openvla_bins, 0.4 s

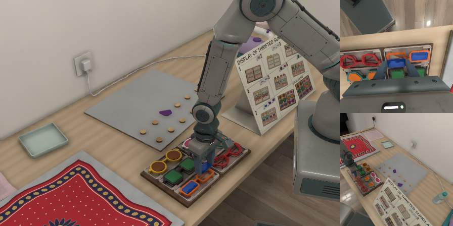R 110 167 1245, 2 81 59, -68 45 -58, 51. Base. Camera 1719, -2 -81 -59

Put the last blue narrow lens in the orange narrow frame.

129 134 130 128 128 128 94 128 128 128
